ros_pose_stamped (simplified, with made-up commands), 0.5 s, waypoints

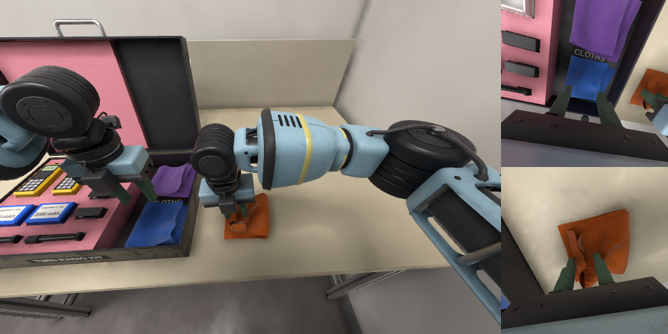R 438 38 33, 1 -10 -100, 6 -99 10, 33. L 427 241 120, 1 0 -100, 7 -100 1, 46. Base. Head 0 45. Camera 218 0 420, 71 0 -71, 0 -100 0
right_pose: {position: {x: 0.4378, y: 0.0382, z: 0.0332}, orientation: {x: 0.998, y: 0.031, z: 0.005, w: 0.049}}
right_gripper: {position: 0.0330}
left_pose: {position: {x: 0.4269, y: 0.2414, z: 0.1198}, orientation: {x: 0.999, y: 0.036, z: 0.004, w: 0.002}}
left_gripper: {position: 0.0462}
base: {forward: 0.0000, left: 0.0000, turn_left: 0.000}
head: {pan: 0.000, tilt: 0.787}

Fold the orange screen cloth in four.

right_pose: {position: {x: 0.4366, y: 0.0359, z: 0.0636}, orientation: {x: 0.999, y: 0.028, z: 0.001, w: -0.018}}
right_gripper: {position: 0.0286}
left_pose: {position: {x: 0.4269, y: 0.2412, z: 0.1199}, orientation: {x: 0.999, y: 0.036, z: 0.004, w: 0.002}}
base: {forward: 0.0001, left: 0.0001, turn_left: 0.000}
